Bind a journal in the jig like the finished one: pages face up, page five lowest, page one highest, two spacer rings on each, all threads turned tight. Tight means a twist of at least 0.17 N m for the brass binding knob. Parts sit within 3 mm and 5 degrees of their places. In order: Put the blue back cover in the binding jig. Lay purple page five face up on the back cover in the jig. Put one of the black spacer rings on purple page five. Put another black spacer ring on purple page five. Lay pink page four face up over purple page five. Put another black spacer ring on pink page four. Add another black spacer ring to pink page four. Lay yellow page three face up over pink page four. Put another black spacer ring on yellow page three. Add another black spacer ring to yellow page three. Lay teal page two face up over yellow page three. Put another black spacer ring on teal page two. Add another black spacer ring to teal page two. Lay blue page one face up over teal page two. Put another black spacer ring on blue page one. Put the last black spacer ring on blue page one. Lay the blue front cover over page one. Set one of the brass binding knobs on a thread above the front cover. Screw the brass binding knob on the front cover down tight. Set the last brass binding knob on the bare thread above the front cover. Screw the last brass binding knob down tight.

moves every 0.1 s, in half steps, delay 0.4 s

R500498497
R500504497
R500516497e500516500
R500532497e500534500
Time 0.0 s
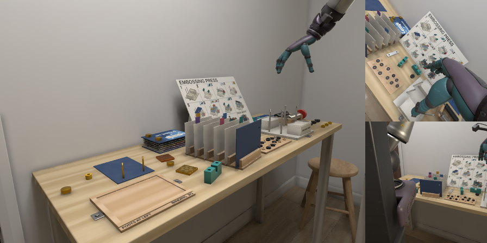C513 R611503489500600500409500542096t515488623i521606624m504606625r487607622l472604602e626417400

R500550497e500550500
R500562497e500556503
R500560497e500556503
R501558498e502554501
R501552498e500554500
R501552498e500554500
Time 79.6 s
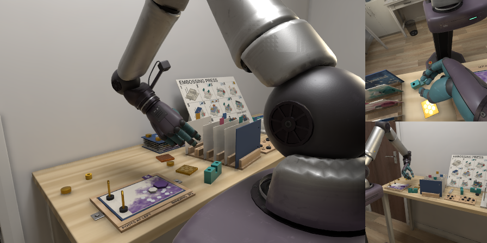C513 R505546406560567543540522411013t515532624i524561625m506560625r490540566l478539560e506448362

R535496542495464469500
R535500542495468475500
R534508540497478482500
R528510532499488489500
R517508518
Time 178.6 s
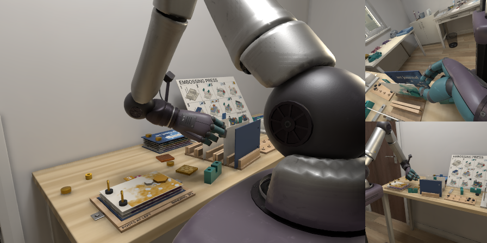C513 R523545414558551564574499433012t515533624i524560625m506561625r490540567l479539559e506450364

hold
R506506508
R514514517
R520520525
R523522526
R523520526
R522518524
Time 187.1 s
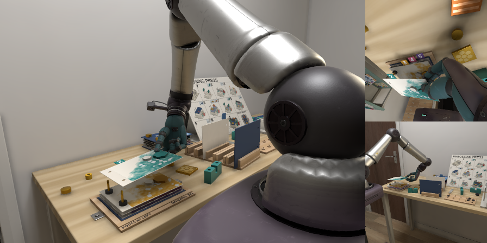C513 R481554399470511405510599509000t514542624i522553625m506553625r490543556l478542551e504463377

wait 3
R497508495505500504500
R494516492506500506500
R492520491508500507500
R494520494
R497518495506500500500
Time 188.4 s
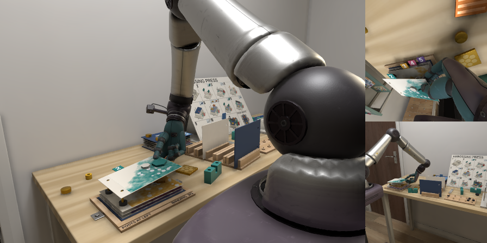C513 R479559398469515406507599513000t514542624i522553625m506553625r490543556l478542551e504463377

hold
hold
R501498498
hold
hold
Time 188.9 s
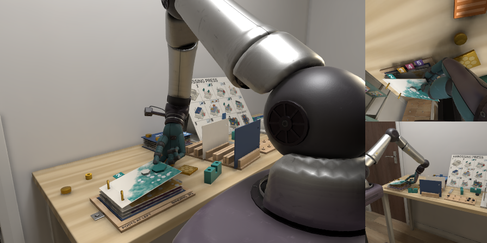C513 R479562398470520407511598517000t514542624i522553625m506553625r490543556l478542551e502463376

Rt501520492
R501498498
hold
hold
R501498498t501510496i500494498m500495498
Rt500500499i500499500m500499500
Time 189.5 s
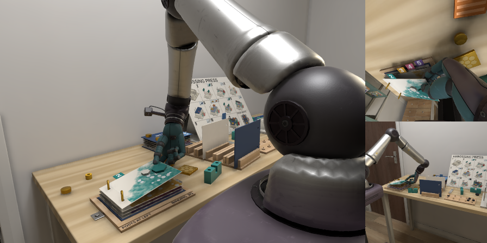C513 R479562398470520407512598517000t514542624i522553625m506553625r490543556l478542551e502463376

Rt500498500i500502500m500502500
Rt500497500i500504500m500504500
Rt500490500i501512500m500511499r500499502l500499501
Rt501489500i500511500m500510500r500500504l501498505
Rt501492500i500506500m500506500r500499503l500499504
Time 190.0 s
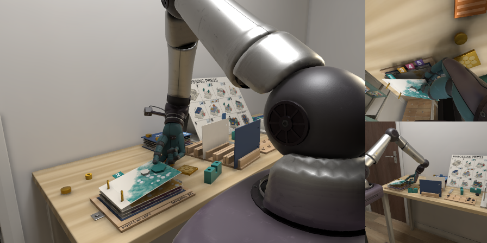C513 R479561397470520407512598517000t514540624i523554625m506554626r490543556l478542551e502463376

Rm501503500r500498506l501498504
R501498498504500499500l501499504
R501498498512500495500m501503500r500499505l501500504
R501498498523498493500m500503501r500500502
R501496498533498487500r500500502
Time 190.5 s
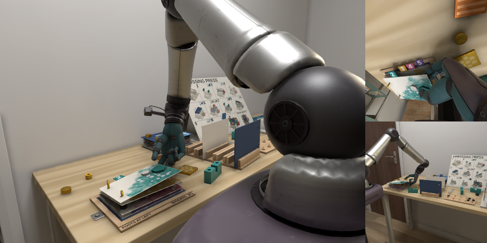C513 R479561397470520407512598517020t515529624i523565625m506564625r490541561l478540555e502463376

R501496496540496485500l500500501
R500494494543496484500m500502501
R500496494545496483500
R500496494545496483500m500499500
R502496494545496483500
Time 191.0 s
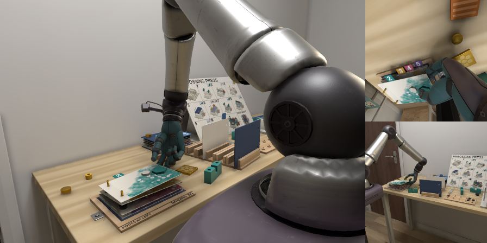C513 R479562397472534410516594530021t515529624i523565625m506565625r490540566l479539559e501459371

R502496494543496484500
R504496499535498488500
R510498507524498491500
R520492517514500494500
R526480523
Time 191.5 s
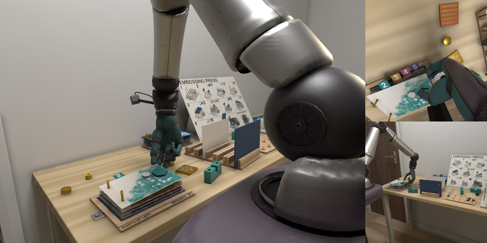C513 R479562397481564425526577559022t515529624i523565625m506566626r490540566l479539560e498449356

R531454522e514486488
R531422520
R529406513
R526412510
R521436507
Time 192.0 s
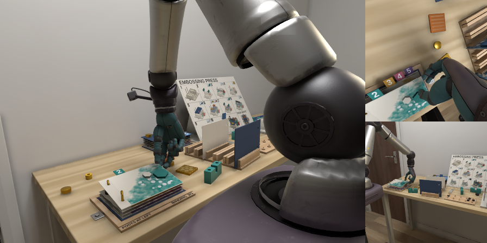C513 R483561400485575435529566569022t515529624i523565625m506566626r490540566l479539560e498445348

R511464504
hold
hold
hold
hold
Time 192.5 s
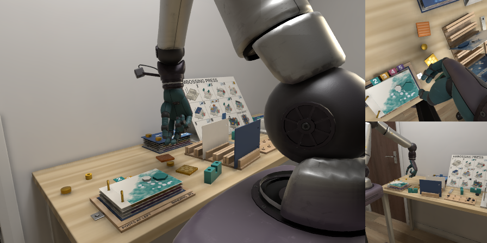C513 R488545403485575436529565570022t515529624i523565625m506566626r490540566l479539560e504440343

Rt500499501i500502501m500499499
Rt500491502i500512503m499491494
Rt500476502i497526502m499479476
Rt500466499i495532498m500479460
Rt500470497i495527496m501490462
Ri494515496m501499476
hold
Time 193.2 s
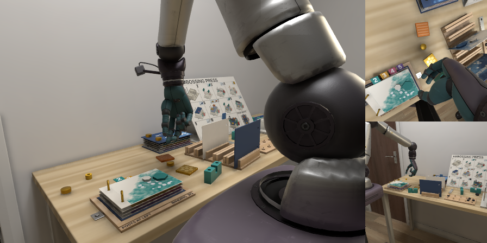C513 R488544403485575435529566569028t515523626i523574628m505559621r490540566l479539560e505439342

Rm500501496
hold
hold
R513480500505500497500t500515501i500484500
R527462502513500493500i500482499
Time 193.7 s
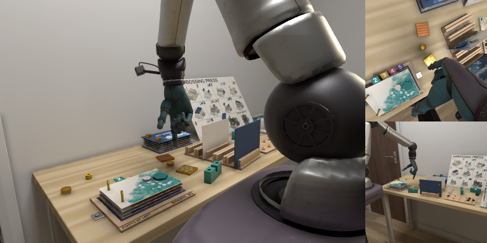C513 R488544403485575435529566569071t515488623i515606624m506543575r490540566l479539560e505439343

R549444505523502488500t500513498i500485494
R567436508532504485500t500509493i501486484
R578436512538504480500t501511485i502489486
R584438513540504479500t501509485i502491491
R585446516541506477500t501510490i501491498
R585454518541506477500t501511496i500495500
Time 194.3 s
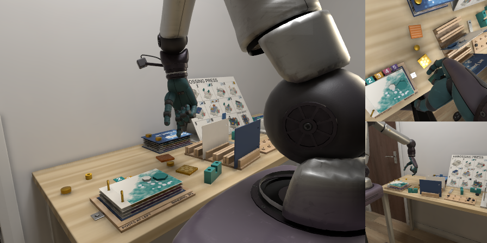C513 R493538404488581442532558574044t515505623i515585620m506544574r490540566l479539560e508437338

R583464522539506474500t501510499i500495500
R584474526539506474500t500504499i500496500
R584488534539508474500t500499500
R582500540539510474500t500501500
R583516551537512474500t500503500
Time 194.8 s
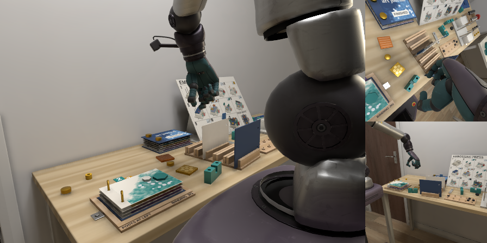C513 R511527408500595468543529586019t517522607i517570608m506544574r490540566l479539560e521430324

R582528561535514473500t500501499i500498499
R579536575534516473500t500503498i501495498m500500498r500500498l500500498
R580540586531518474500t500501500i500500499m500500501r500500499l501500500
R580542594528520477500i500502501m500500501r500500501
R581542598522522482500r500500501l500500501
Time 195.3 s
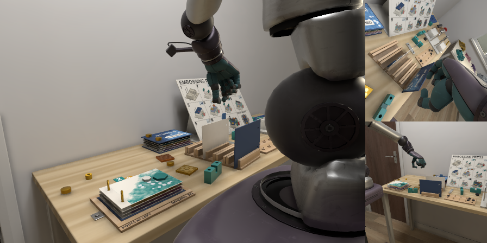C513 R529526417517598494551496586014t517526607i517566608m506544574r490540566l479539560e525429321

R582544601518522489500
R584544601514522496500
R589546597508520500500
R592548594506518508500
R596550588502516513500
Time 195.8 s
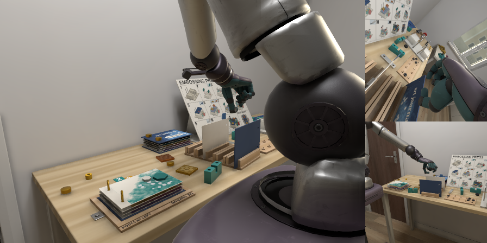C513 R545534437533594510560471575012t517528606i518566608m506544574r490540566l479539560e499440336

R597552585500514519500
R600554581497512522500
R604554578496510526500
R605554574496510528500
R604556570495510530500
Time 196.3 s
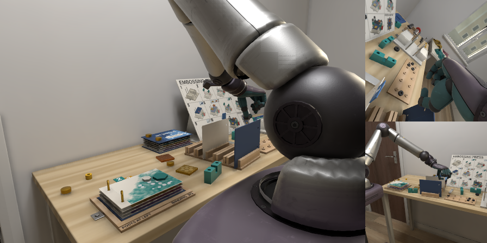C513 R564544457532594509570470565012t517528607i518566608m506544574r490540566l478539560e497454362

R603558567492508531500
R596558561493508529500
R574554546495506524500
R548548527497504516500
R523532513
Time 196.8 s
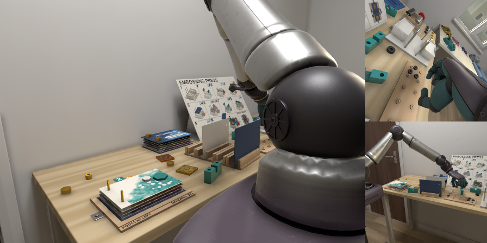C513 R584556473514599504579487559012t517528607i518566608m506544574r490540566l478539560e523461382

R509514505501500504500
hold
hold
hold
R497512497
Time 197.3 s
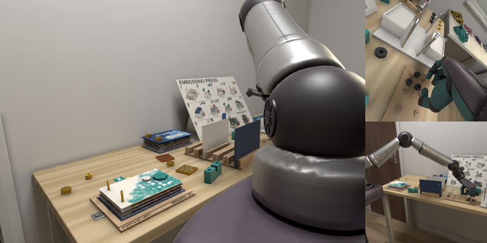C513 R596567481500600500582500557012t517528606i518566608m506544574r490540566l478539560e544471391

R495524496
R495532496
R497532497
R497528497
R499524497
hold
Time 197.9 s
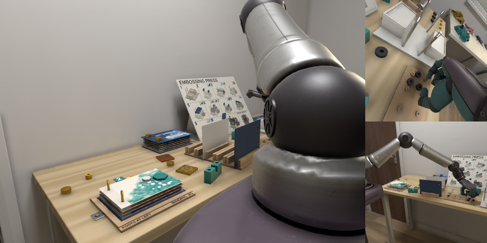C513 R596569481500600500582500557012t517528606i518566608m506544574r490540566l478539560e545473392

hold
hold
R499498497
hold
hold
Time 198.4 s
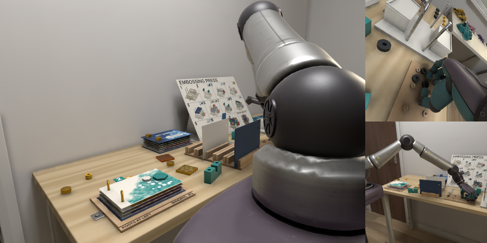C513 R595575481500600500582500557012t517528606i518566608m506544574r490540566l478539560e544476394

hold
Rt500505500i500495500
hold
Rt501504500i501494500
Ri501494500
Ri501494500
Rt500499499i500498498m500500499
R501498498m500500497r500500497l501500498
R501490498t500504498i500497498e506494495
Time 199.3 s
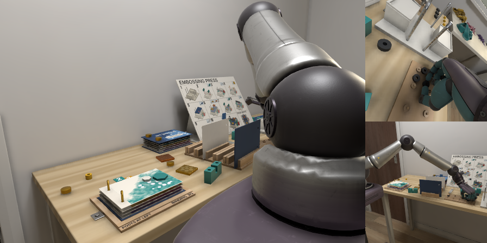C513 R595575481500600500582500557006t517532607i518562608m506544574r490540566l478539560e544476394

R499480497t500504499m500500497r500500497l501500497e504488493
R490468493499496497500m500500497r500501497e498476487
R476462484497490495500t500502499l500500498
R450452472494480492500l500501498
R429444459491470487500m500500499
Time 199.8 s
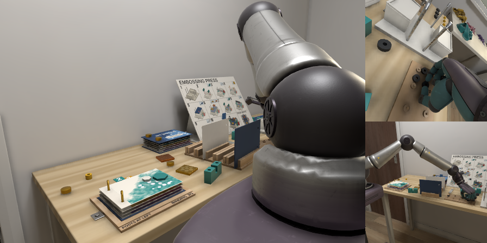C513 R595575481500600500582500557005t518531606i518559607m506544572r490540564l479539558e544476394

R413438448488464486500
R407436442486460483500
R404436437486458483500
R402438436486458485500
R403440434486458485500
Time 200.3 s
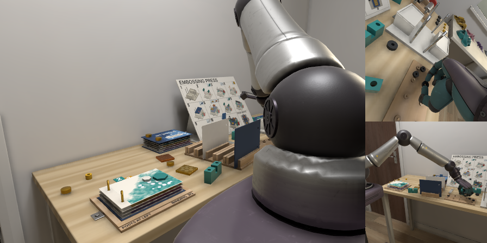C513 R589567477504600497576499565004t518532607i518559608m506544569r490541561l479540555e540467389

R406442433483458486500
R407444429483456486500
R407446427485456487500e495440415
R409448424486456490500e503444411
R412450420486456491500
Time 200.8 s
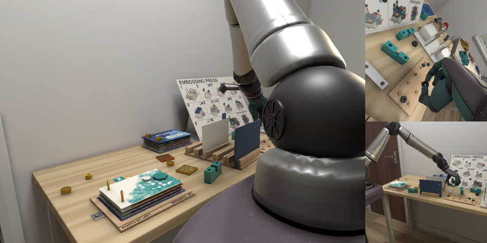C513 R569554465518598491554498584004t518532607i518559608m506544568r490541561l479540555e529451375

R414454419486454491500
R417458418487454494500
R419462416487454496500
R420466419486454498500
R424470422487454500500
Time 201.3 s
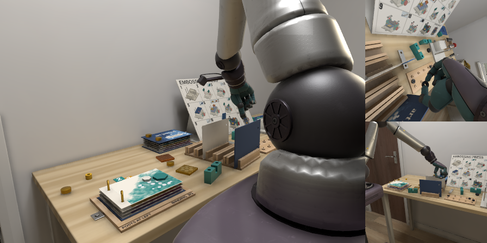C513 R550542450530595489524504597004t518532607i518559608m506544568r490541561l479540555e527439356

R424472428487454500500
R424476435487454502500
R422480442486456504500
R422486449485456508500
R424492455486456510500
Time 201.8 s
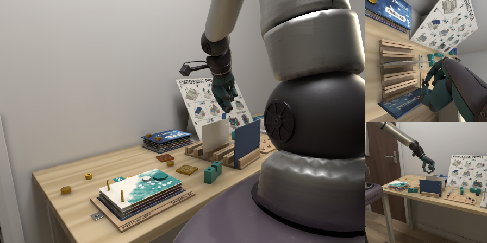C513 R533534433537593492491513599004t518532607i518559608m506544568r490541561l479540555e531432338

R426498456486456512500
R428502457486456512500
R428508457486456512500
R430512455488454513500
R431516453488454513500
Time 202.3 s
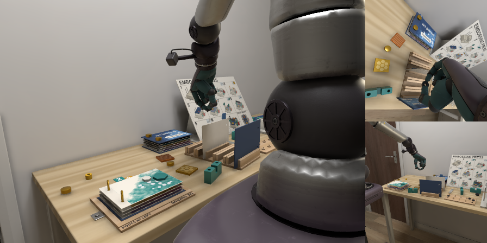C513 R516531421536593495459521589004t518532607i518559608m506544568r490541561l479540555e534429329

R433518454490456514500
R433520452490456514500
R434522450490456514500
R434524448490454514500
R434526448491454514500
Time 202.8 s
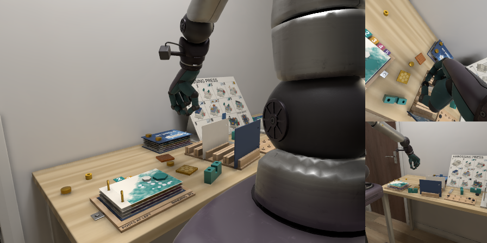C513 R501533412530595497431524568004t518532607i518559608m506544568r490541561l479540555e536429328

R435528446491454514500
R435528446493456515500
R437528445493456515500
R437530445493454515500
R437532445494454513500
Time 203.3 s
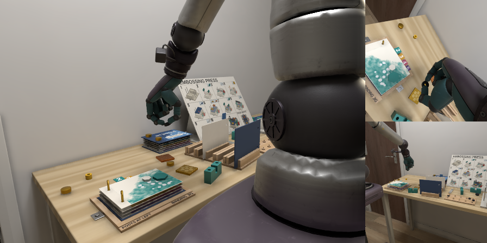C513 R486538402522598498411520540004t518532607i518559608m506544568r490541561l479540555e536430332

R436532444496454513500e504520562
R436532443498454514500e503522566
R438534443498454514500e500526569
R440536444498456514500
R441536446498458514500
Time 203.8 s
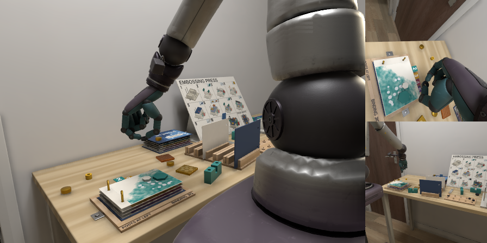C513 R472544390513599499401513508004t518532607i518559608m506544568r490541561l479540555e536432341

R453536456499466510500
R468534469500476508500
R483524482501486504500
hold
hold
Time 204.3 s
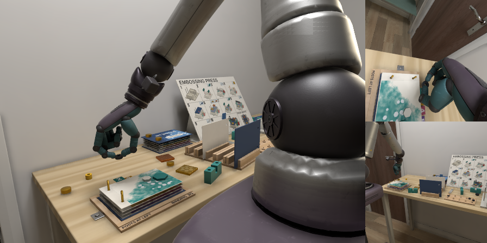C513 R458552379503600500403503475004t518532607i518559608m506544568r490541561l479540555e535437355

hold
hold
hold
hold
hold
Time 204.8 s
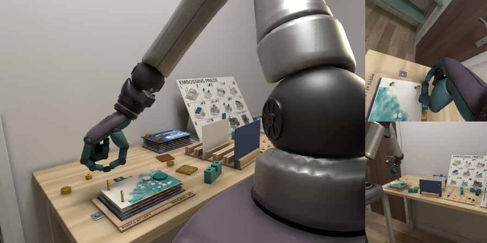C513 R453556375500600500407500464004t518532607i518559608m506544568r490541561l479540555e533441362

R504498499
hold
hold
R502500501
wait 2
R501508498494500500500
R501518496490500499500
R501530498488500498500
R501534498490500497500
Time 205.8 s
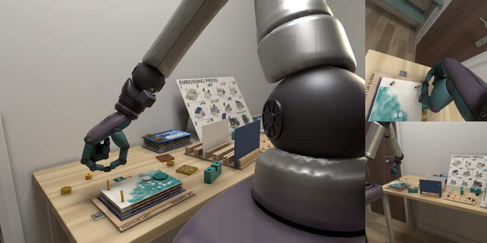C513 R454556375500600500407500464004t518532607i518559608m506544568r490541561l479540555e533441362

R501532498494500498500
R503530499
R502532501
R502534501
R501526498
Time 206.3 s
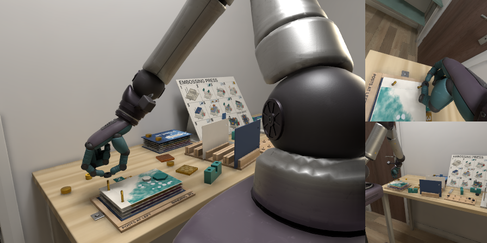C513 R453561374501600494407499464004t518532607i518559608m506544568r490541561l479540555e532445367

hold
hold
hold
hold
Ri500498499
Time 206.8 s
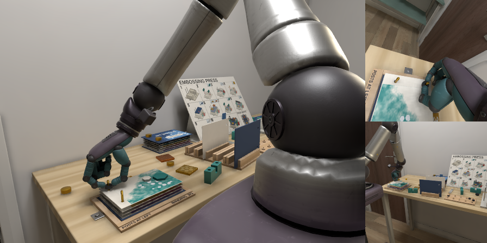C513 R453568374502600493407499464004t518532607i518559608m506544568r490541561l479540555e531449372

Rt501500500i500499500
Rt500498500i500502500
Rt500495500i500505500
Rt499495501i499507500m500500502r500500501l500500501
Rt499498500m500500504r500500502l500500502
Rm500500504
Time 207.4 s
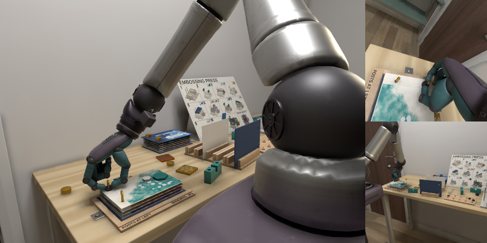C513 R453568374502600493407499464004t518532607i518559608m506544568r490541561l479540555e531450373

Ri500500499m500500503r500500502l500500502
R502486501i500500499m500500502r500500502
R502464501r500500502l500500502
R514446509500502500500m500500501
R534440525499508497500r500499501l500499501
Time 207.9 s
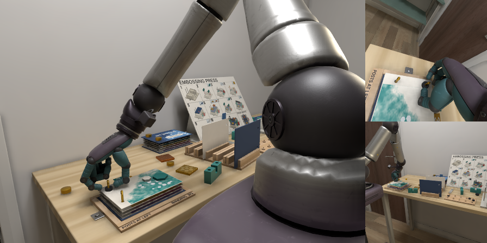C513 R453568374502600493407499464012t517528607i517566608m506544572r490541563l479540557e531450373

R559446546499514496500r500499501
R582456567498520493500
R597462578498522493500
R606466583498524493500l501500500
R610468584498524493500e529482467
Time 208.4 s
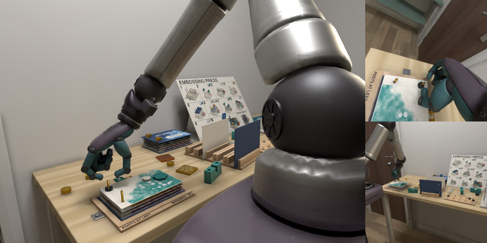C513 R455561376502600493406499466012t517528607i517567608m506543574r490541565l478540559e533445367

R610468584499524491500
R608468584499524491500
R611468582500526494500
R612468579499526496500
R614466577501526496500
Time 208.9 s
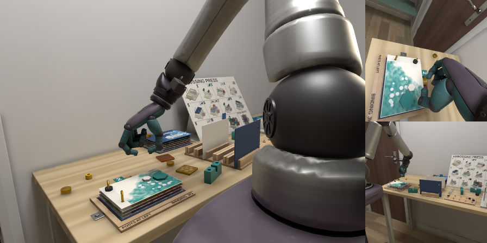C513 R475553392505599491402503481012t517528607i517567608m506543574r490540566l479539559e542440359

R615462575501526498500
R615462573502526501500
R616462572501526504500
R616464572502528507500
R615468575504528508500
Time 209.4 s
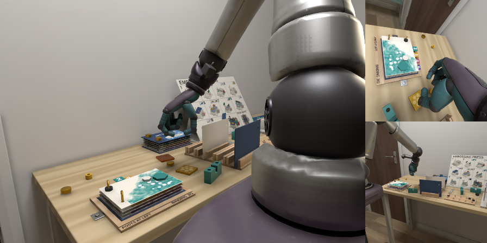C513 R498546409507599489400507500012t517528607i517567608m506543574r490540566l479539559e547438355

R613474581504528508500
R609482586504526508500
R608492590505526506500
R606502591505526504500
R604510591506526502500
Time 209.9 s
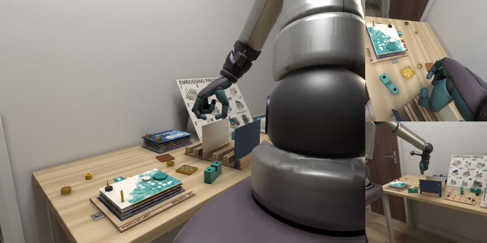C513 R522538425502599489402504519012t517528607i517567608m506543574r490540566l479539559e554439355

R602520590504528501500
R600528590504528499500
R600538590504528499500
R599544587505528497500
R597550585503528497500
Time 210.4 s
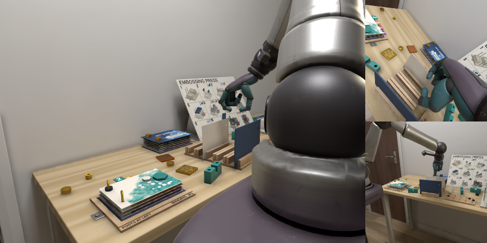C513 R544537444496600493407499538012t517528607i517567608m506543574r490540566l479539559e563446363

R594552583504528495500
R594558583504530495500
R592560581506530494500
R591564578506528494500
R587566577506528494500
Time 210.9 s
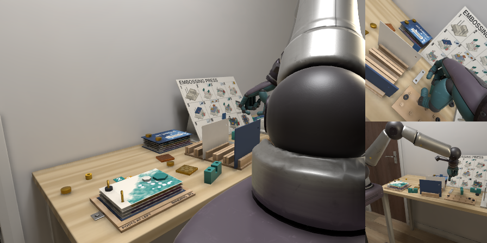C513 R565545464495600496417498556012t517528607i517567608m506543574r490540566l479539559e571460375

R572564564504524495500
R553560546503518497500
R530544526
hold
R503508503
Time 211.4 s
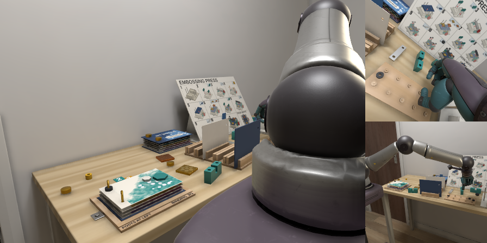C513 R585558481498600499430500572012t517528607i517567608m506543574r490540566l479539559e577481386

hold
hold
hold
hold
hold
